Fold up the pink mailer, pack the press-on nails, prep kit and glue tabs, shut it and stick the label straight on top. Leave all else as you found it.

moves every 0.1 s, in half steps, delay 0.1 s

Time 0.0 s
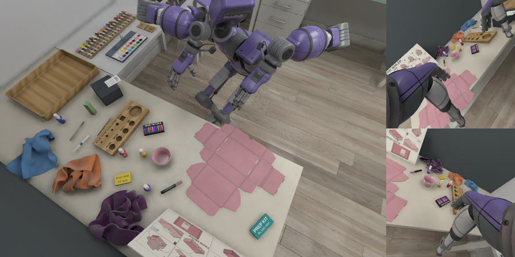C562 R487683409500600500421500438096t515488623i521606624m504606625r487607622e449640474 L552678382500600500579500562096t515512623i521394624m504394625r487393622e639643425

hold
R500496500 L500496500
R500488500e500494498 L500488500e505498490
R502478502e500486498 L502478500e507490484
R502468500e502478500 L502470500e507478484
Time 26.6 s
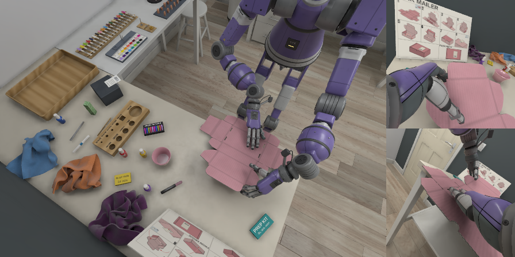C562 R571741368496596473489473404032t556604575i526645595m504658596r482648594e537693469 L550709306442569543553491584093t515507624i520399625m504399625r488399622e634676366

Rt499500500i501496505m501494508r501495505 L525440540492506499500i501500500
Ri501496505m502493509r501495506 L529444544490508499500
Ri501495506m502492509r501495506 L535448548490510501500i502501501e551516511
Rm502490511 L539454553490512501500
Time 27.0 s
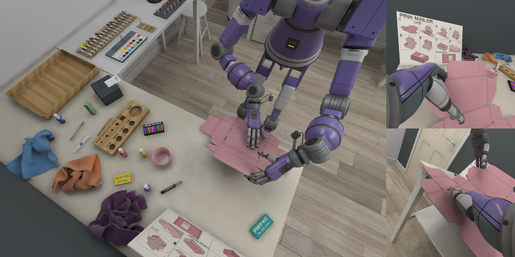C562 R572741369497597475489475404032t555604574i526644596m503658597r481647594e535692468 L557696316445572541556496583094t515507624i520398625m504399625r488399622e643682370

Rm502490512r502494507 L540464555488514501500
R502514506i501495505m502491510 L540476555488516503500
Rm503490511r502494507 L545486553486522503500i501502501
Ri501496505 L547500551486528501500
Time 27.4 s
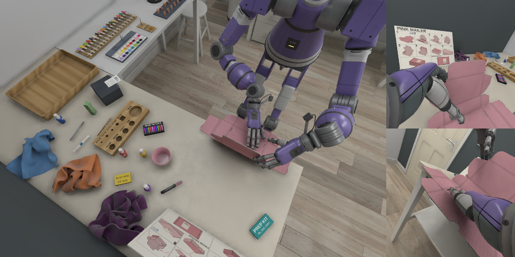C562 R571740368497597475489475404030t555604574i527643597m504655600r482645597e535692468 L566690328448576540565505576094t515507624i521398625m504399625r488399622e655685374

Ri501496505m502490510 L543514541486532501500
Rm502490510 L536530530486534501500
Ri500496504 L529540518488534499500
Ri500497503m502490510r501496504 L522550505492534499500i500502500
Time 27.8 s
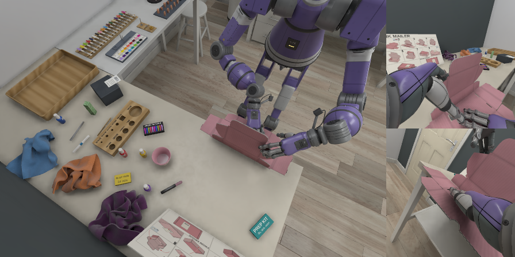C562 R571740368497597475489475404029t555604574i527643598m504654601r482644598e535692468 L575694336457580542580513558094t515507624i522399626m504399625r488399622e665686377

L516558497492536499500
Rm503490510r501497503 L511562489494536500500
L507568486494534498500
Rm503490511r501497503 L501568486490532497500i499503500
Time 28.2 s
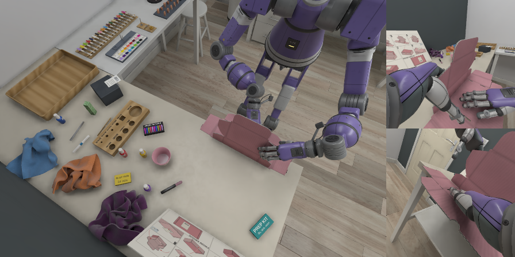C562 R571740368497597475489475404029t555604574i527643598m504654601r482644598e535692468 L579707335469582548593515534094t515507624i522398625m504399625r488399622e665684374

Ri500498502 L501560490484530497500
L506542496480528495500i499504501
Rm503490510r501498503 L508528503476528492500
Rm503489511 L508518507474526492500i500505502
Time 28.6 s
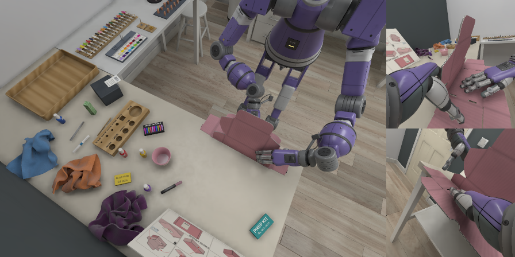C562 R571740369497597475489475404030t555604574i527643597m504654601r482644598e535692468 L580718334482589543598515510095t515507624i521397624m504399625r488399622e659682370

Rr501498502 L508512507474524494500
Rm503490510 L506512504474526494500i500505502
Ri500498502 L504512504478524495500i500506502
L504512504482518497500
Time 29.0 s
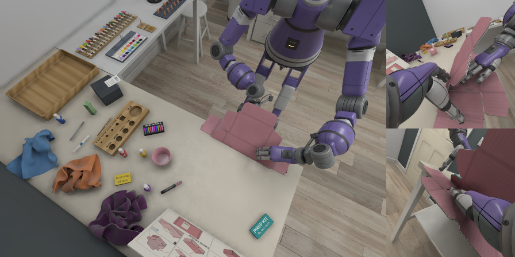C562 R571740369497597475489475404030t555604574i527643597m504654601r483645598e535692468 L582721334492596527599511488094t515507624i521398625m504399625r488399622e659681369

Ri499498502m503488511 L502506500492506497500
L499496492508492499500i501505501
L495492484520484499500
Rm503488512 L491490477524480500500i501505501
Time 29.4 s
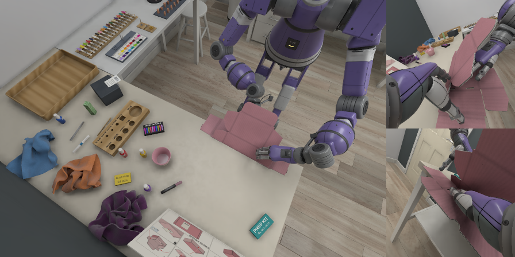C562 R571740368497597475489475404030t555604574i527643597m504654601r483645597e535692468 L582721334493596527599511487093t515507624i521400626m504399625r488399622e659680368

L492492475522480501500
Ri499498503m502487513 L492496469520482503500i500503500
L495504462514484503500i500502500
Ri499499502 L495512452510486505500i500501500
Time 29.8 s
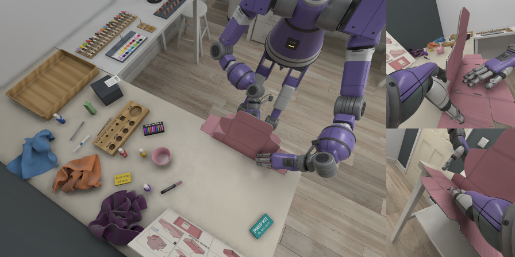C562 R571740369497597475489475404030t555604574i527643597m504654601r483645598e535692468 L580719328486590541599514503092t515507624i521403626m504399625r488399622e655679365

Rm503487513r500498502 L499512460506492504500i500499500
Ri500499501 L499506480i500497500
L500502494
Li500498500
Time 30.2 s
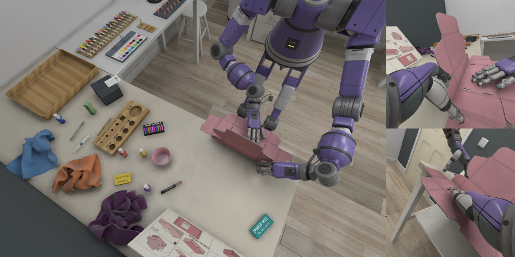C562 R571740368497597475489475404030t555604574i526643597m504654601r482644598e535692468 L580721322482588544598516509093t515507624i521400626m504399625r488399622e650675362

Ri500499501r501498503
Rm503486514
Rr501498502 L504498496498500502500t500498500m500502500r500502500
Ri500498502 L522488475492504503500t500496501i499499500m500501500
L543478455486510505500t500486502i499505501m500504500
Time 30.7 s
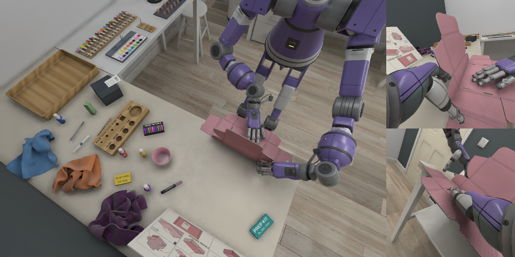C562 R571740369497597475489475404030t555604574i527643597m504654601r483645598e535692468 L580721321482589543598516509093t515507625i521399626m504399625r488399622e650675362

Rm503486513r500499502 L551472455482514507500t500475502i499512502m500507500
R502512506r500498502 L550472471478516505500t501467500i500516502m500510500
R502502506i500499501r500499502 L543472487476516502500t500510498i501494498m500498500
R504486506m503486513e485492487 L540474501476516500500t499522498i501486497m500494500r500499500
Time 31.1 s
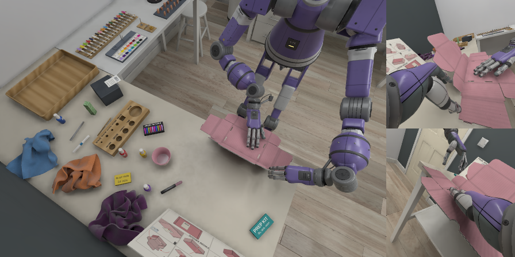C562 R571740368497597475489475404029t555604574i527643597m504654602r482644598e535692468 L590715313482593532598520496059t516484627i520414629m504407625r488401622e654671358

R503468508e481490487 L530476526476516498500t499526498
R503454514i500501499m501490509r500501498 L521478549476518496500t500512498i500490497m500496500r500498500
R499460548502488498500m500492506r500501498 L516480563478518495500
R490474586498478500500m498507494r500502497 L508480567480518495500t500503499i500493498m500497500r500498500
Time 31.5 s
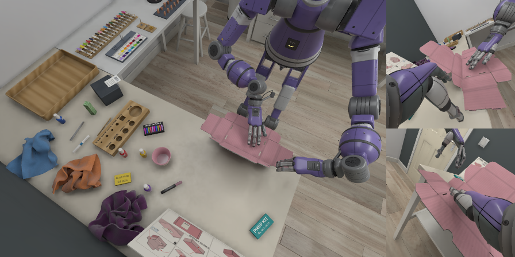C562 R572734371497598478489478403022t555604574i527642598m507641614r483644599e532691467 L597710317486598515597517480088t515505625i521404627m504401625r488400622e666674363

R489486604498472500500m498512489r500501499 L484486567482518495500
R489492604498470500500m498513488 L458494563488518493500t500503499i500493498m500497499r500497500
R488508597498468500500m499508492e441428574 L440502554494516494500m500498500r500498500
R488524587498466498500 L429504545496512494500t500502500m500498500r500498500
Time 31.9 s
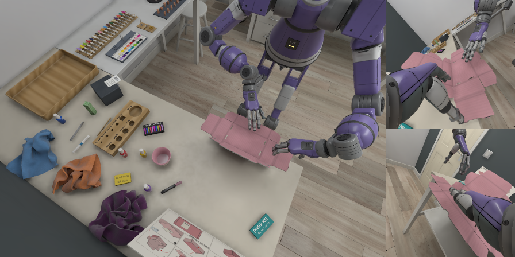C562 R570729391502597476508476403027t555604574i527643597m505650606r482645597e520680485 L594707331492600503593509466094t515508624i521400626m504398625r487397622e671677367

R488532583498464498500 L423506545496510494500t500502500i500497499m500498500r500498500
R489532575498466498500 L425506543498510494500t500501500m500499500r500499500
R493522548500478498500 L425506543498510494500t500502500i500497499m500498500r500498500
R497508516 L429506541496510494500
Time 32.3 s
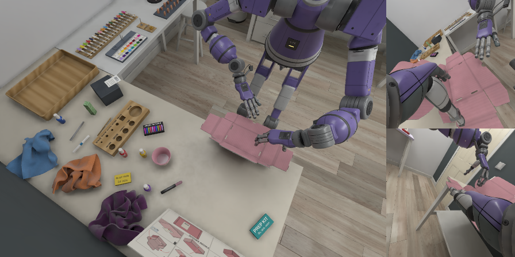C562 R568735409509596475533474409029t555604574i527643597m505654602r483645597e511666496 L578708341497600501590503458096t515511623i521396625m504395625r487395622e659679366

L458502523498506498500
hold
L500500500
hold
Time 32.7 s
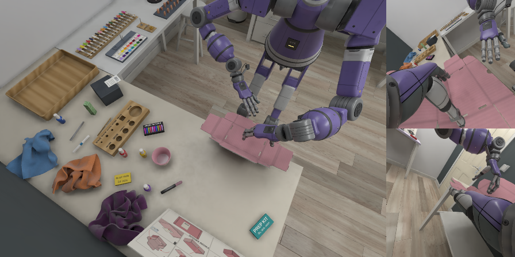C562 R567736411510597476536474410029t555604574i527643597m505654602r483645597e510665497 L569709347500600500588500453096t515512623i521394624m504394625r487393622e651679366

hold
hold
R502500500
hold
R502500500
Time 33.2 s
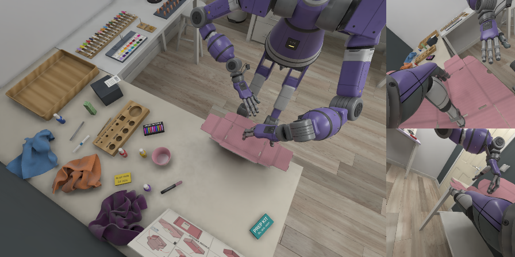C562 R567736411510597476536474410029t555604574i527643597m505654602r483645597e510665497 L569709347500600500588501453096t515512623i521394624m504394625r487393622e651679366

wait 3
Li501500500r500501500
Lm501500500r500520501
Li502500500m502500500r501552487
Li502500500r502564457
Lr502544446
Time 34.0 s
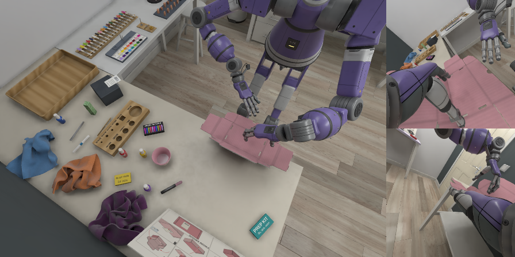C562 R568736411510597476536474410029t555604574i527643597m505654602r483645597e510665497 L569709347500600500588501453096t515512623i522394624m505394625r487416622e651679366

Lr502516458
Lr501502485
Lr501500495
R500504500 L498506504
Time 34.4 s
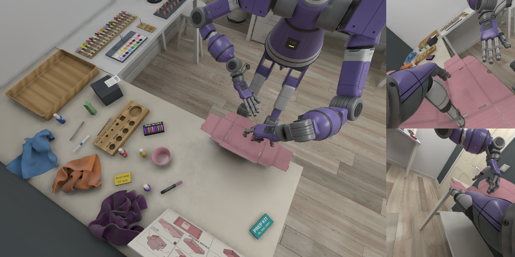C562 R568736411510597476536474410029t555604574i527643597m505654602r483645597e510665497 L569709347500600500588501453096t515512623i523394624m506394625r490460568e651679366

R498520506500498500500 L476528524500498498500
R495538510500496500500 L457552545500496498500
R495548514500496500500 L455574543
R493546510500496500500 L464580528498498500500
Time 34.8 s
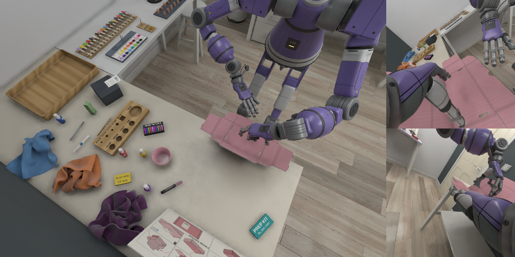C562 R567740412510597476537474411029t555604574i527643597m505654602r483645597e511666497 L564715351500600500589500455096t515512623i523394624m506394625r490460567e648681369

R487530491 L481558513
R478516472 L494532504
R476506462 L500520500
R478498462 L502520500
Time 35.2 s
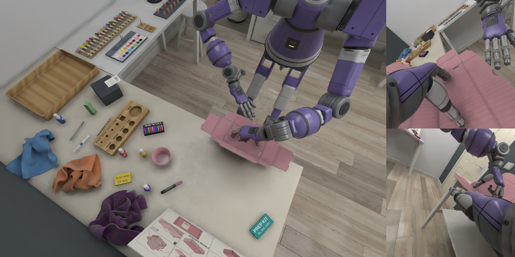C562 R564748411511597476539474412029t555604574i527643597m505654602r483645597e512669495 L559727355500600500590499455096t515512623i523394624m506394625r490460567e645684373

R487478479 L502520500
R496458496r498501499 Lm500499501
R498448496500502500500 L504518502500500494500
R499446490500506500500r498501498 Lm501499502
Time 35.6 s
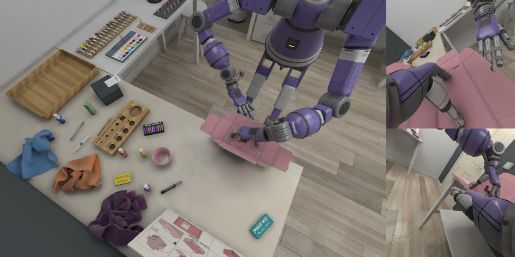C562 R562743406511597476539474412029t555604574i527643597m505654602r484643600e509666491 L558728355498600500590502456096t515513623i523394624m506394624r490460567e645685374

R499448482500514500500r498504494e490488499 Lt501499500
R498452472498520500500
R497462462498524500500r498504495 Lm501498502
R493474455498524500500r496507492
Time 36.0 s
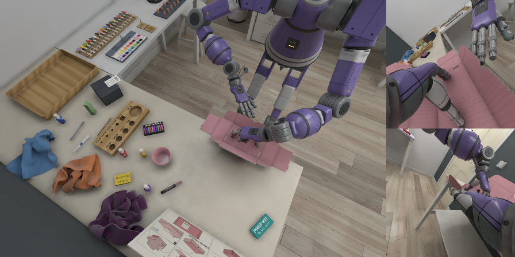C562 R562733403508597476530475408029t555604574i527643597m505654602r484640602e507664491 L558728355497600500590503456096t515513623i523394624m506394625r490460567e645685374

R487490449498524500500r495508491
R485504447498524500500r494509490
R489512461498518502500
R493514478500512500500 Lt501500500
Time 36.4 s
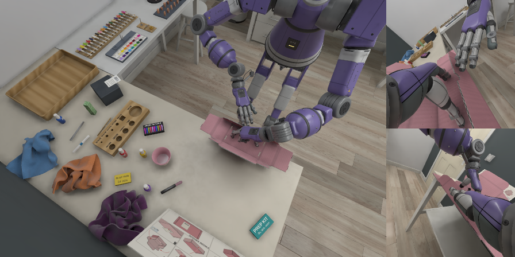C562 R560730393504597475514474404029t555604574i527643597m505654602r484645597e510670487 L558728355497600500590503456096t515512623i523394624m506394625r490460567e645685374

R493514486r496502497 Lm500497501
R493512489500502500500r496501498
R497498508500496500500r496500499
R504484528502488500500m499500500r497500500 Lt501500499
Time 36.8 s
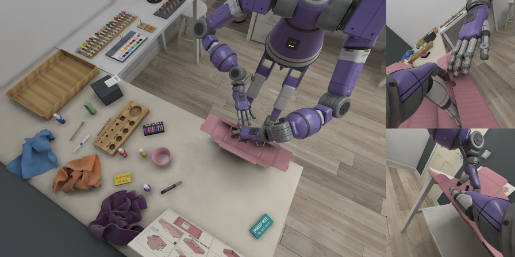C562 R559732389502596474509474404029t555604574i527643597m505654602r481649592e513674485 L558728355497600500590503456096t515512623i523394624m506394626r490460567e645685374

R507484543502484500500r498498503 Lt501501499
R507494547502480498500 Lt501503498
R509508549502480498500r500498502 Lt501504498
R509516545502484498500r501498503 Lm501497500
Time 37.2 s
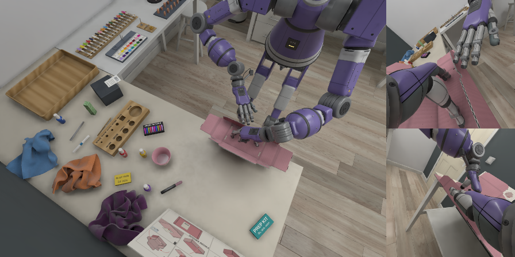C562 R561729397505596474521474406029t555604574i527643597m504654602r479648593e509667490 L558728355497600500590503456096t515512622i523394624m506394626r490460567e645685374

R511508545504500500500r502497504 Lt500500501
R511494543508518501500e510496529 Lt499498502
R509486541510528501500r501495506 Lt499497502
R508482537508526501500r501496504 Lt499497502
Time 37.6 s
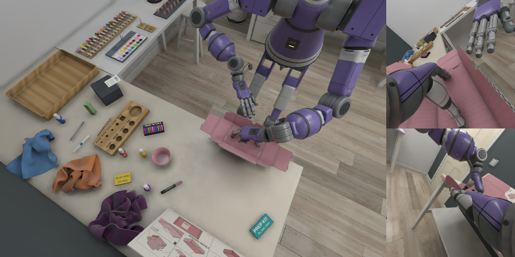C562 R563730407505597476521475405029t555604574i527643597m504654602r481647594e509664496 L559728355497600500590503456096t516515621i523394624m506393625r490460567e646685374

R505488522504516500500r501498502
Rr501500500 Lt499496501
R500500500502500500500 Lt499495501
hold
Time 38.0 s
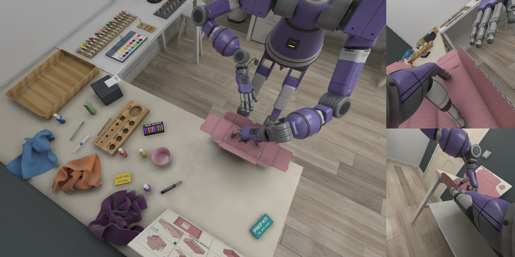C562 R564727412502598479508479403029t555604574i527643597m504654602r482644598e512665500 L559728355497600500590503456096t515515622i523394624m506393625r490460567e645685374

Lt499495502m501498502
R498502498 Lt500496501
hold
Rt501500500 Lt500498500
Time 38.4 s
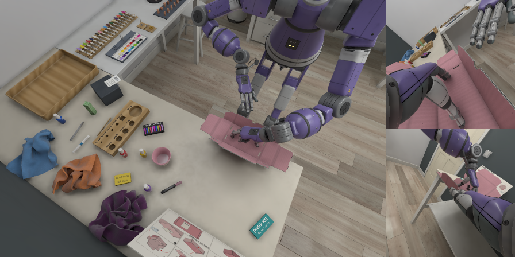C562 R564727412502598479508479403029t555604574i527643597m504654602r482645597e512665500 L559728355497600500590503456096t515512622i523394624m506393625r490460567e645685374

Rt511492504i500496505m500497502r500499502 Lt499501499m500498501
Rt523467520i499485515m501487511r501478517 Lt499504499
Rt514437538i498475521m502475518r504426519 Lt499504498
Rt481414545i497468521m502462519r507400484
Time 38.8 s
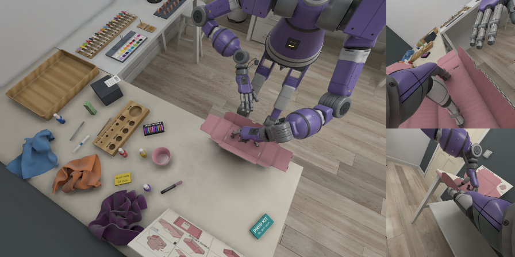C562 R564727412502598479508479403033t566595580i527639602m504649605r483641602e512665500 L558728355496600500590503456096t515512622i523394624m506394626r490460567e645685374

Rt442413531m501465513r507421455 Lt500501500m500497500
Rt445442514i499486507r504465453 Lt501498502
Rt464469499
Rt487488497r500499493 Lt501497502
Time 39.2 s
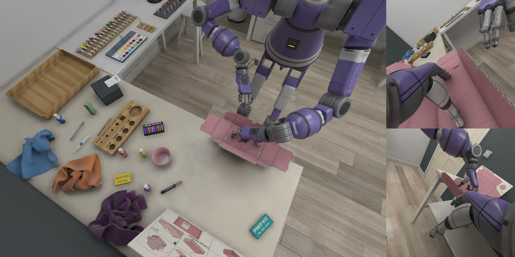C562 R564727412502598479508479403094t529499626i524608623m506609625r490540576e512665500 L558728355496600500590503456096t514515621i523394624m506394625r490460567e646685374

Rt495495498r500501495 Lm501498501
Lt501496502
hold
Lt501495501
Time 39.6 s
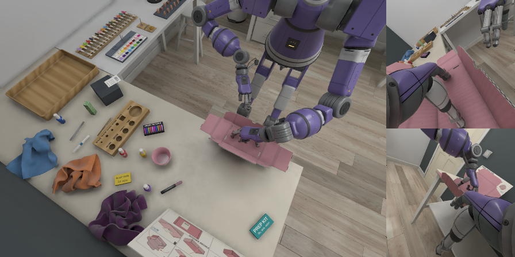C562 R564727412502598479508479403096t516488623i524606624m506606625r490541566e512665500 L559728355497600500590503456096t515514622i523394624m506393625r490460567e645685374

Lt501495501
hold
Lt501496502
hold
Lm500499501
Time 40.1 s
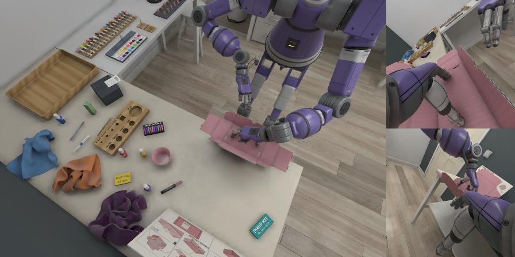C562 R564727412502598479508479403096t515488623i524606624m506606625r490541566e512665500 L559728355497600500590503456096t515512623i523394624m506393625r490460567e645685374

hold
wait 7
Lt501498501
hold
hold
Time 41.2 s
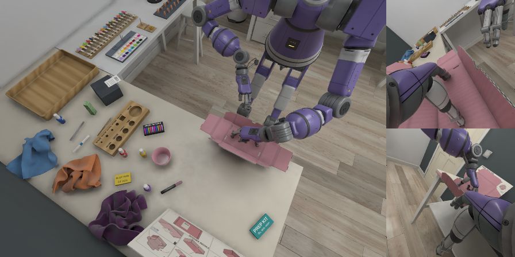C562 R564727412502598479508479403096t515488623i524606624m506606625r490541566e512665500 L558728355497600500590503456096t515512623i523394624m506393625r490460567e645685374

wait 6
Lm500499501
hold
Lt501499500
hold
hold
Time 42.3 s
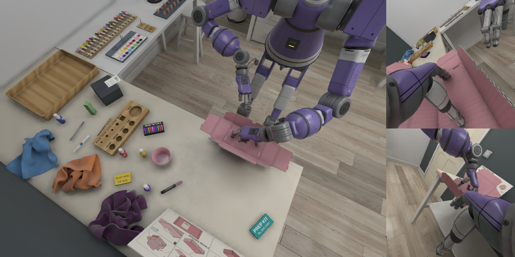C562 R564727412502598479508479403096t515488623i524606624m506606625r490541566e512665500 L558728355497600500590503456096t515512623i523394624m506394625r490460567e645685374

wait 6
Lt501497501
hold
hold
Lt501496501
Lt501495501
hold
hold
Lt501497500m501499502
hold
hold
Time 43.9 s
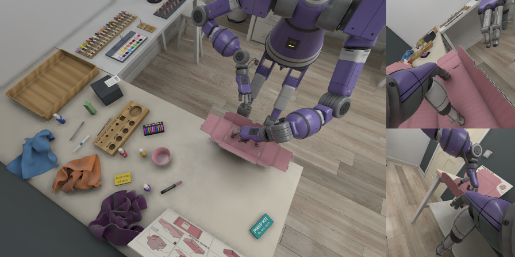C562 R564727412502598479508479403096t515488623i524606624m506606625r490541566e512665500 L559728355497600500590503456096t516510623i523394624m506393625r490460567e645685374

hold
Lm500499501
hold
R498500500t500502501i500498501m500498500 L504518504
R488494495500504496500 L504506504m500499500
R479486491501510490500t500504501i500496501m500498500 L504492504t500494502i500503501m500503500
R473482488503512488500t500505501i500498500 L504488500t499499502
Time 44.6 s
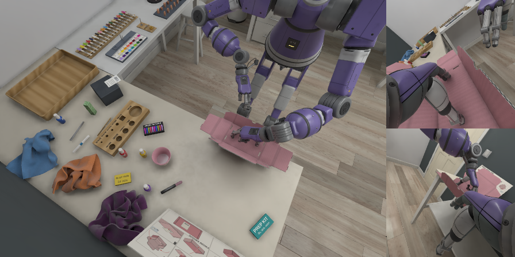C562 R563727412503598479507479402096t515489623i524604625m506605625r490541566e511664500 L559727355498600500590502456096t516509623i523394624m505393626r490460567e645685374

R473482488503512490500t500511503i500496501m500496501r500500499 L506492494t499499502i500505501m500506500
R475482488503514490500t500502500i500500499m500495500r500499500 L508498495
R475484490503514490500t500509502m500495501r500500499 L508500495t500497500m500500499
R475484490501512490500t500497499i500506498m500500499r500500501 L508500497i500503500m500503499
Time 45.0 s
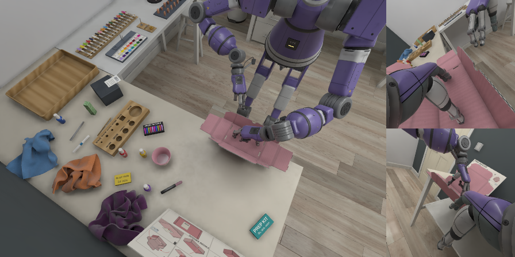C562 R558723409509598481496481402087t515497625i523596627m506602626r490541565e508660499 L560726355500600500590500456094t515508624i523399625m506398626r490460567e646684373

R473484488501512490500t500502499i500504498m500496500 L508500497t500498501i500502501m500501500
R473484488503512488500t500499498 L508500495t500484503i500509502m500508501r500499498
R475484488503512488500t500502499i501500498m500495500 L506500494t500499500i500503500m500504500r500500499
R475484490503512490500t499503500i501496498m500495500 L506500496t500497499i500501499m500504500
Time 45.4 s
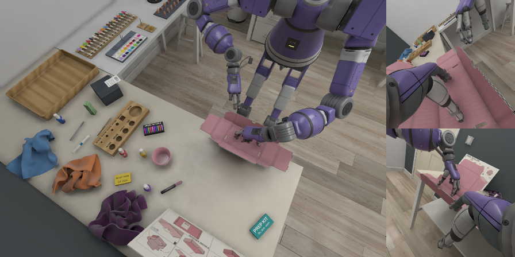C562 R552719407515597481485483403083t516498625i523596627m506597625r490540566e506656499 L562726353500600500590500456085t515502626i523403626m506401626r490460566e647684372

R473484490503512490500t500509501i500503499r500500499 L508500497t500500497i500500498m500504499
R475484488501512490500t500503500i500504499m500499500 L508500495t500499499i500502499m500505500
R475486486501512490500t500504500i500498500m500495500 L508500495t500498500i500504500m500505500
R475490488503512490500t500502500i500490500 L508502495t500495500i500506500m500505500
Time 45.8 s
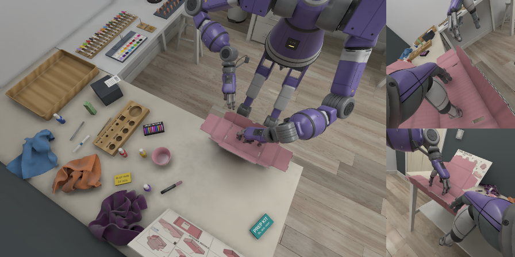C562 R547715404521596481475486404076t515504625i524598626m506593625r490541566e504652499 L563726352500600500590500456075t515497624i523407625m506407625r490460566e648684372

R477492486503512490500t500504500i500490500r500500501 L508502497t500496500i500506500m500505500
R479494485503514488500t500502500i500496500 L506500496m500505500
R477496484503514488500t500513499i500498500m500493499r500500499 L506500496t500497500i500505500m500505500
R477498484501512490500t499500500i500500499m501498500r500499500 L508500495t500497500i500505500m500505500
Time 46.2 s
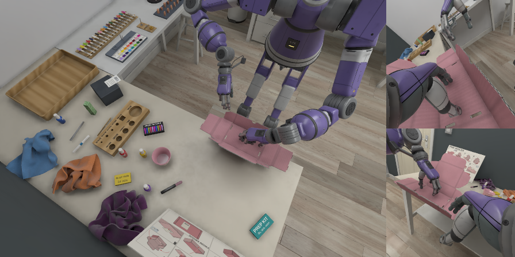C562 R542713401527594480464491407066t515507625i523588626m506589625r490540566e502650498 L565726351500600500590500456065t515494625i523413625m506413625r490460566e650684372

R477498484501512490500t500503500i500496500m501495500 L508500495t500496500i500505500m500505500
R479498485503512490500t499500500m500496500r500500501 L504506496t500496500i500504500
R479496483503512490500t500504500i500495500m500495500 L502516498t500496500
R477496482503512490500i500496500m500495500 L500520500t500494499i500504500m500504499
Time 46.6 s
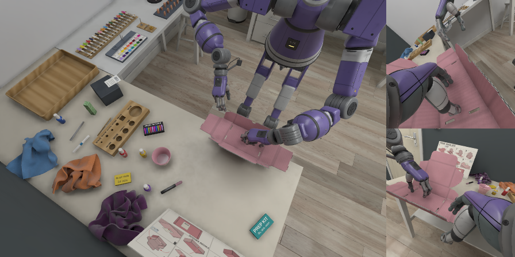C562 R537712398533592479455495411058t515511625i523585626m507583625r490540566e502650497 L567726350500600500590500456056t515490625i523418625m506419625r490460566e651684371

R479498485501512490500t500503500i500496500 L500518500t500486498i500508499m500507498r500500498
R487500489500508494500t500502500i500499500m500499500 L502518500t500483498i500509499m500508499r500500497
R494500496t501512498i500494499m500495499r500500497 Lt500485499i499507500m500504500
Rt500501500i500498500m499500500r500500499 Lt500490499i500503500m500499500r500500497
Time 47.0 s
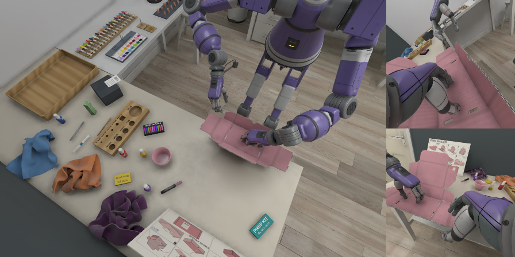C562 R533711394538590477448500414050t515515624i523581626m506578625r490540566e501651495 L566727350500600500590500456047t515485624i524422625m506426624r490460564e650684372

Ri500498500m500501500 Lt500496500i500501500m500496501r500500497
R500504498t500496501i500499501m500501501r500500502 Lt500501500i500499500
R507524486i500498500r500500501e503520486 Lt500503501i500498501m500497501r500499498
R516548473t500502500i500498500m500498500 Lm500497501
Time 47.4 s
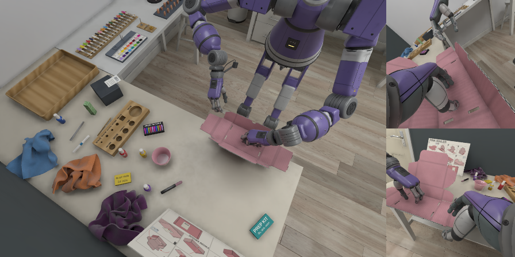C562 R533712394537590477448500414046t515517624i523578626m506578625r490540565e501651495 L566727350500600500590500456041t515480623i524423625m506424625r491460560e650684372

R522558465t500504499i500498499 Lt500504501r499499501
R522554463t500509499i500496499m500496499r500500498 Li500497500
R505536458t500501500i500499500m500499500r499500500 Lt500505500m500497500r500500503
R483512455t500498500r500500501
